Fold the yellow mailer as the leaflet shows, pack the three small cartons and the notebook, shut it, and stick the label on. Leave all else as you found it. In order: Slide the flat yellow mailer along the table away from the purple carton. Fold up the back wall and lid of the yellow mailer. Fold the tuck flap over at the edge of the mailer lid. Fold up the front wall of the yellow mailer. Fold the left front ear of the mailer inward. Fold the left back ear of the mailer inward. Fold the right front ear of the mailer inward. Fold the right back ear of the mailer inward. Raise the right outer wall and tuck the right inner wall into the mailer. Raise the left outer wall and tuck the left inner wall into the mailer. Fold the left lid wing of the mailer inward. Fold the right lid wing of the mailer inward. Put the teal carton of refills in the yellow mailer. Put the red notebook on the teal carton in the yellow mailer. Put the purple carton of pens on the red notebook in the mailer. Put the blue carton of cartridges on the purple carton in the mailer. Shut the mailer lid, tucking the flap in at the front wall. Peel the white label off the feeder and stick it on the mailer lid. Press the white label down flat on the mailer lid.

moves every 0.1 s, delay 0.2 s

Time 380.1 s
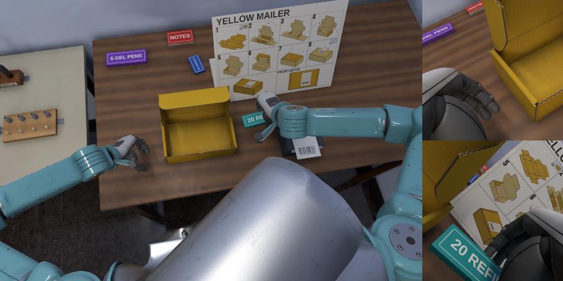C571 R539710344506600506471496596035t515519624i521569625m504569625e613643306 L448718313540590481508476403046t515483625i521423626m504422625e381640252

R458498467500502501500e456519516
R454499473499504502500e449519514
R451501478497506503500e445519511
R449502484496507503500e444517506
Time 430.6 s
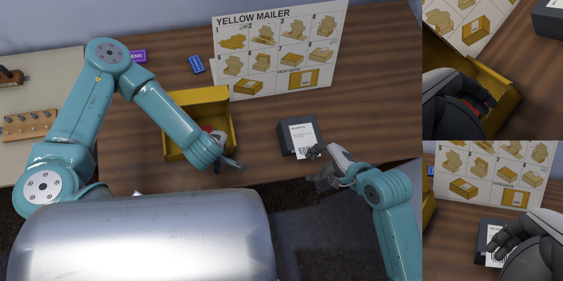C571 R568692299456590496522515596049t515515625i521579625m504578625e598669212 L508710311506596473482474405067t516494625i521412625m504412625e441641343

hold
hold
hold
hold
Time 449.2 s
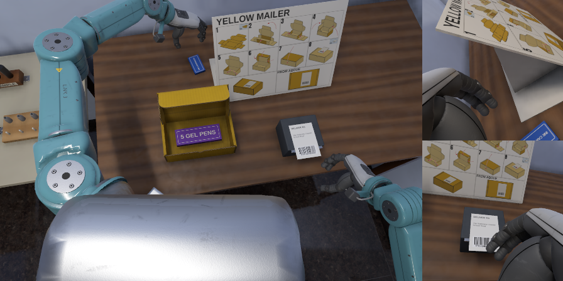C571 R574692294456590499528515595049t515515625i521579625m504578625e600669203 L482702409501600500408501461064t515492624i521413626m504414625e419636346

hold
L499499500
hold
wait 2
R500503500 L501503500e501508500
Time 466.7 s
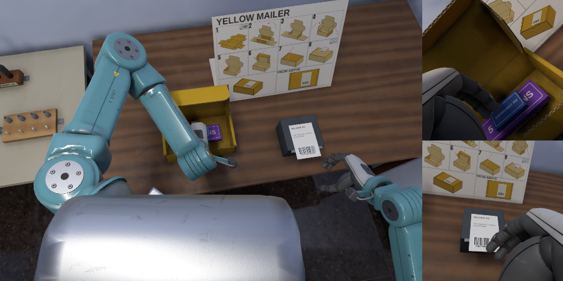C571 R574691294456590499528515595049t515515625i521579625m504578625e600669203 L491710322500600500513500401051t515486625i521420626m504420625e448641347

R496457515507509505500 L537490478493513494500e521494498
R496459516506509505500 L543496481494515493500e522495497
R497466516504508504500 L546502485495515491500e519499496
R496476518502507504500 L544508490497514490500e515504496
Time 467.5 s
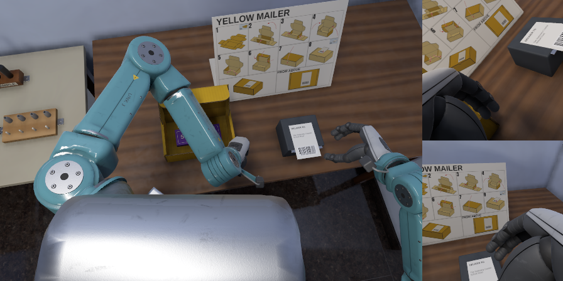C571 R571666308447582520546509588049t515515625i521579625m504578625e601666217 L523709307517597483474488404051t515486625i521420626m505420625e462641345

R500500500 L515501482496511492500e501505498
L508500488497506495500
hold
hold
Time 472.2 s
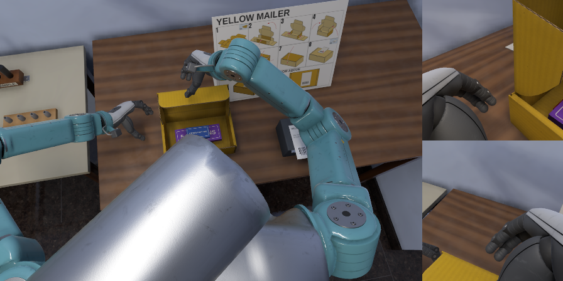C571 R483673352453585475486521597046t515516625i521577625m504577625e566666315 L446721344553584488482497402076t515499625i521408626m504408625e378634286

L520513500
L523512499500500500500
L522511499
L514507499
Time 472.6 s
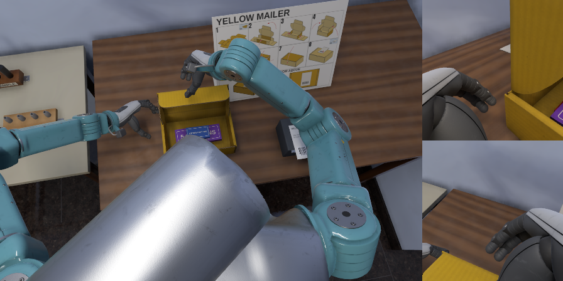C571 R483673352453585475486521597046t515516625i521577625m504577625e567666315 L451727347556582488479500402076t515499625i521408626m504408625e382642288

hold
hold
hold
hold
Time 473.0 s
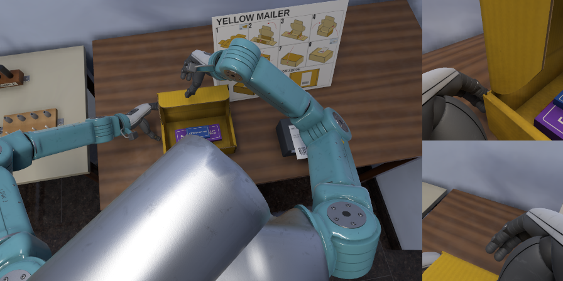C571 R483673352453585475486521597046t515516625i521577625m504577625e567666315 L457730346556582488479500402076t515499625i521408626m504408625e385647289

R495510497 L504500497
R490518495 L508500494
R489519493501500500500
R492515493504501500500 L502500498
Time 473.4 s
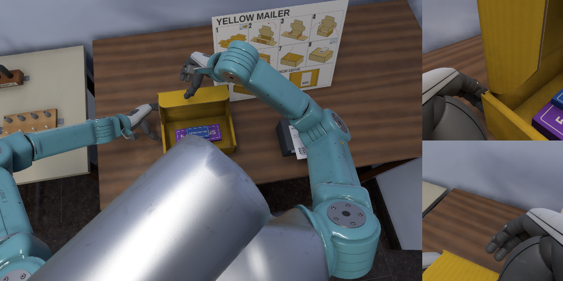C571 R482676351453585475486521597046t515516625i521577625m504577625e566667314 L458730345556582488479500402076t515499625i521408626m504408625e385647288

R497512489509500501500
R501511484514500502500
R503511481517500503500 L501500500
R503513481517500503500 Li500501500
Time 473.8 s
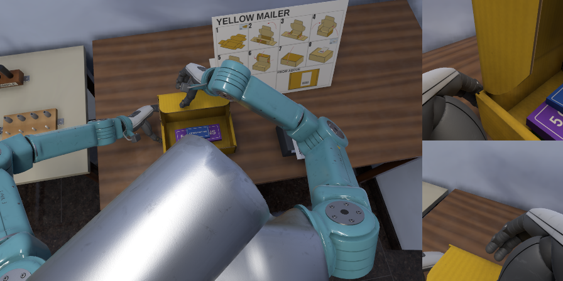C571 R479682348452586483486512598046t515516625i521577625m504577625e566671311 L459730344556582488479500402076t515499625i521407626m504408625e384648288

R503518484513500502500
R502523487509500502500
R501526489506500501500
R501527489505500501500 Li500501499
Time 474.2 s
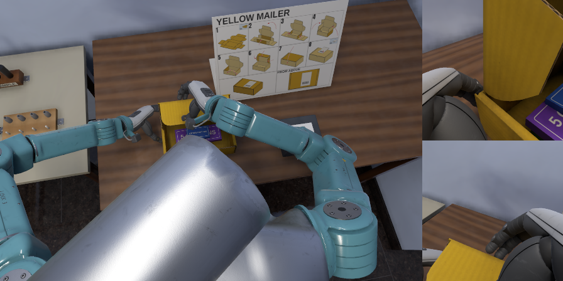C571 R480688341449586502486490599047t515516625i521577625m504578625e573678302 L459730344556582488479500402076t515499625i521407626m504408625e385648288

R502527489506500501500t500500499
R503526488508500501500e512510478
R502524487510500501500m500499500e511510476
R502523488511500501500t499500500e509510474
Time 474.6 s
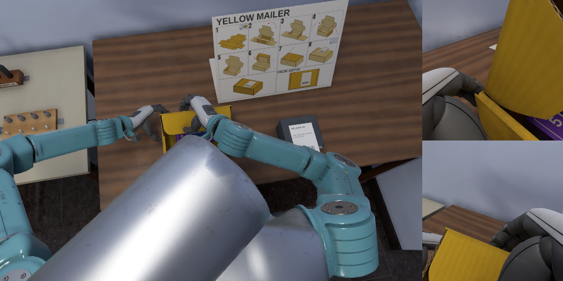C571 R481698337448585509486481597047t516516624i521577625m504578625e577684293 L459730344556582488479500402076t515499625i521408625m504408625e385648288

R502521489512501502500m500498500e508510472 Li500501501
R502520489513501502500
R502519490513500502500t499504500i500498500m500499500
R502519490511500501500t500508500i500496500m500498500
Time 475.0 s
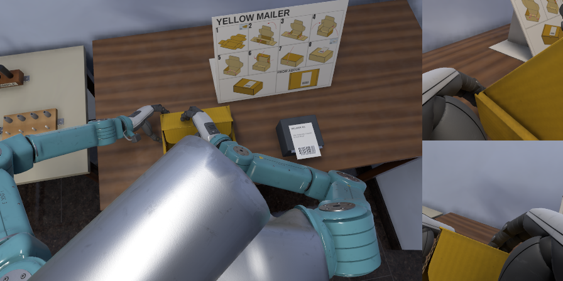C571 R481705332446581524487464593049t516514624i521577625m504578625e581687282 L459730344556582488479500402076t515499625i521407625m504408625e385648288

R502520491508500501500 Li501501500
R501519493505500501500
R501513496502500500500
hold
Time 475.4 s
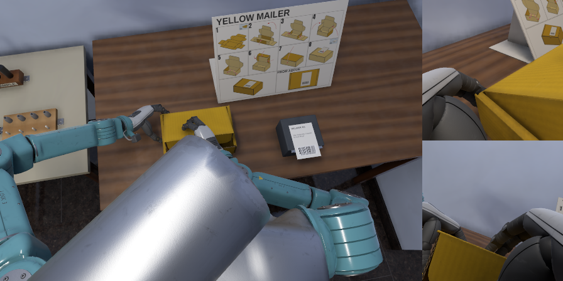C571 R482712328444575535488451586045t516517624i521575625m504580625e582691271 L459730344556582488479500402076t515499625i521408625m504408625e385648288

Rt500503500i500500499
Rt500502500i500501500m500497500
Rt500501500
Li500501501
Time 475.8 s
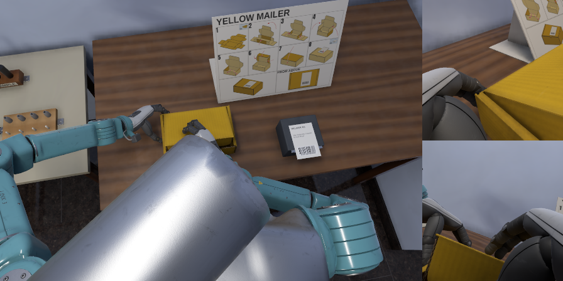C571 R482713327444575536487449585046t516517625i521574625m504580625e582691268 L459730344556582488479500402076t515499625i522408625m504408625e385648288

Rt500501500i500501500
Rm500498500 Li499501500
hold
Rt500505499i500499500m500497499
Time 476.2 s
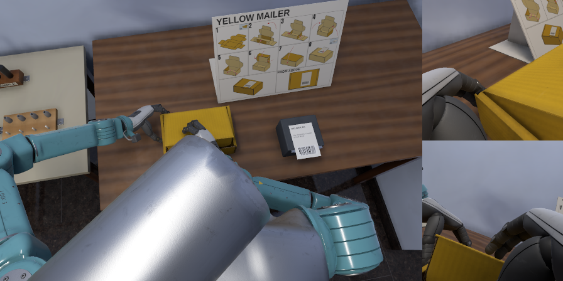C571 R482714327444575536487449585048t516515625i521576625m504581626e582691268 L459730344556582488479500402076t515499625i522407626m504408625e385648288

Rt500507499i500497500m500496499 L500501500
Rt500507499
hold
hold
R500502502493501499500t500504500m500497500
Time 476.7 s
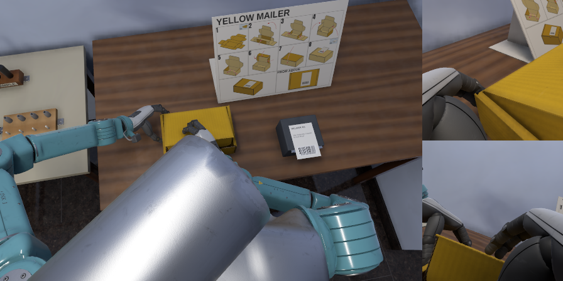C571 R482714327444575536487450585047t516516624i521574625m504581625e582691268 L459730344556582488479500402076t515499625i521408625m504408625e385648288

R500502501487501498500t500501500i500499500m500499500
R500503500483501497500t500499500i500501500m500501500
R500504500481500497500t500499500i500502500m500501500 Li501502500
R500505500480500497500t500498500i500503500m500502500e497494524
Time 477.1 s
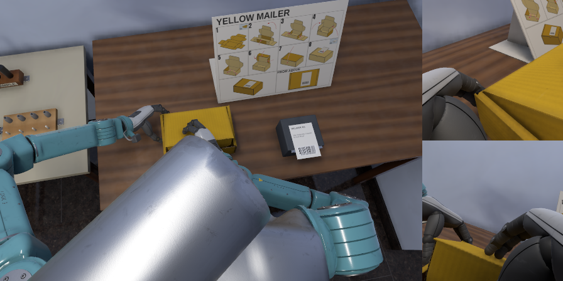C571 R482714326445578530488457589047t516516624i521573625m505581625e582691271 L459730344556582488479500402076t515499625i521407625m504408625e385648288

R501505499480500496500t500497500i500504500m500502500
R500504499481500496500t500494500i500508500m499506500
R500503501481500497500t500491500i500512500m499510500
R500502502483500498500t500492500i500510500m499510500
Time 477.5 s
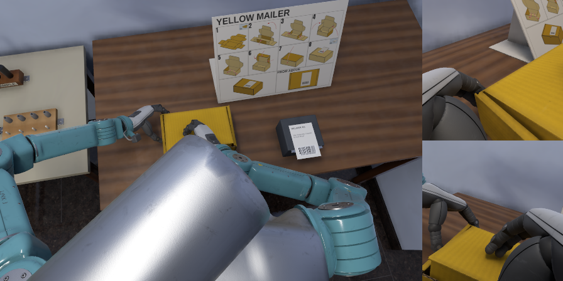C571 R482715325448585508487483598052t515514624i521577625m505584625e581689279 L459730345556582488479500402076t515499625i522408625m504408625e384649288

R500501502485500498500m499509500
R500501502491500498500m499507500 Li499501501
R500501501496500499500
hold
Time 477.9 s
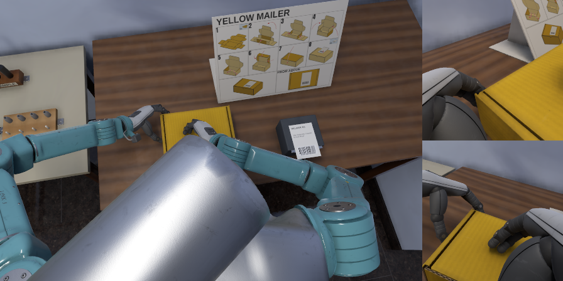C571 R482716325451586487487507599071t515505624i521588625m505593625e579687286 L459730345556582488479500402076t515499625i522408625m504408625e385648288

Rm499503501 Li500501500
Rm499502501
R500494499 L496500502
R500481497m499501501 L489499506
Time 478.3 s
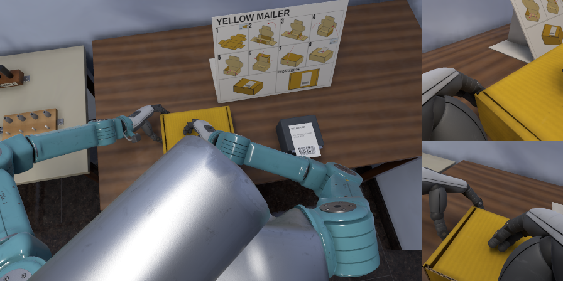C571 R482716325452586484486510599073t515504624i521589625m504595625e578686287 L459730344556582488479500402076t515499625i521408626m504408625e384648288

R502471497m500498500e501493510 L482494507
R506472497500499500500m500495500e505491511 L478488504i500499500
R514480500501498499500m501494499 L475484502
R523490505501496498500 L473481500
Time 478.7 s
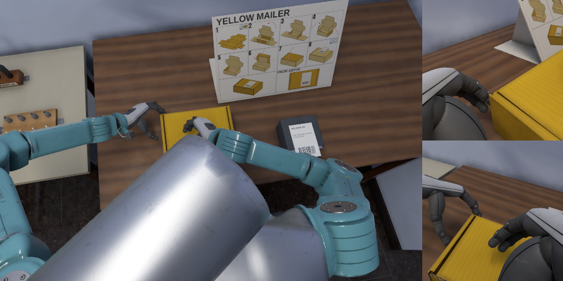C571 R483708324452586484487510599073t515504624i521589625m504595626e578685289 L454729346556582488479500402076t515499625i521408626m504408625e384646289

R534496510502495497500 L478480499501499499500
R545500514503493496500m500499500 L490481497504497497500
R551501516504493495500 L503481495506496495500
R553501518506493493500 L510479493507496495500
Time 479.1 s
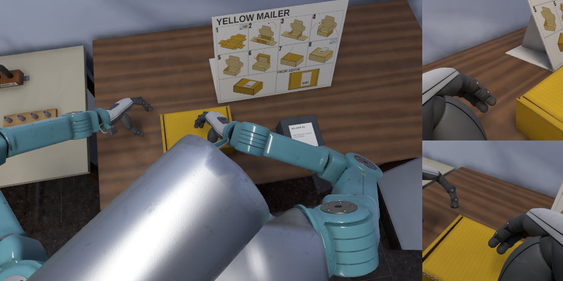C571 R494704326456588484481509598070t515504624i521589625m504590625e587679291 L445721347557582490481502402076t515499625i521408626m504408625e379636286

R553502518507493492500 L510481495507497496500
R553503517507493491500e536458488
R553502516508493491500e532457487 L501498500
R553502516508494491500e527458486
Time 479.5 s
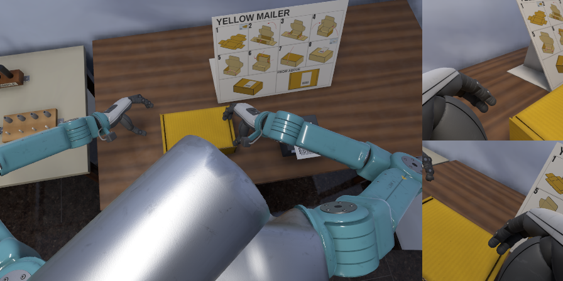C571 R517705333466593487471503596070t515504624i521589625m504589625e605665286 L448713345562578500486512402076t515499625i521408626m504407625e372643276

R548502513507494491500
R539501509506495492500
R525500505504497495500
R511500503502499498500 L500500500
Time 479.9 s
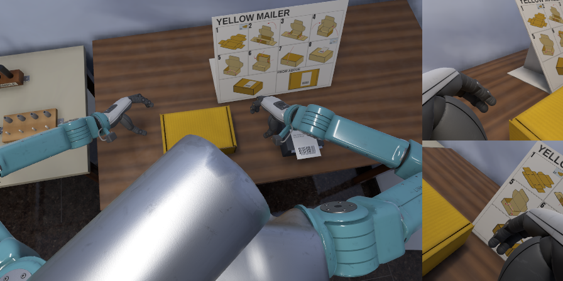C571 R538706339480598495463497593070t515504624i521589625m504589625e617648280 L448713345562578501486512402076t515499625i521408626m504407625e371644275

hold
hold
hold
B498503495
B492511482
